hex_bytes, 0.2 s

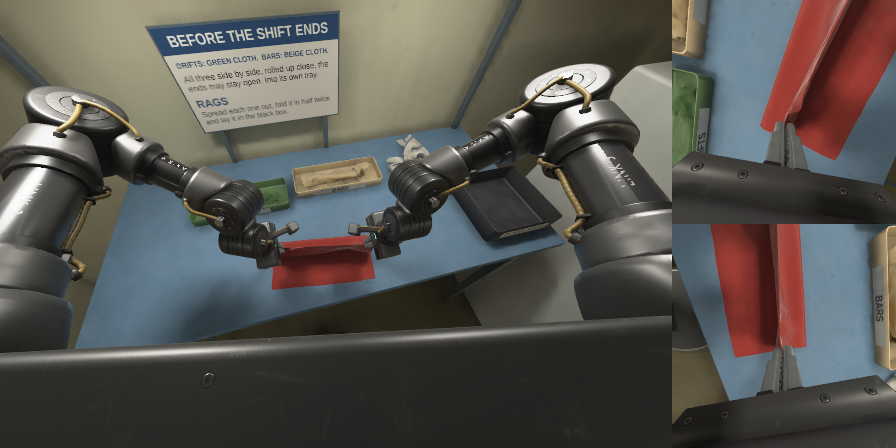R 94 568 300, -22 94 27, -23 -32 92, 2. L -165 593 292, 10 93 35, 23 32 -92, 2. Base. Head -3 57. Camera 671, 0 84 54, 100 0 0

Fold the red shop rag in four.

80D7278557958037F1FEE7EB89783C85F7F4814FFF800800800800800
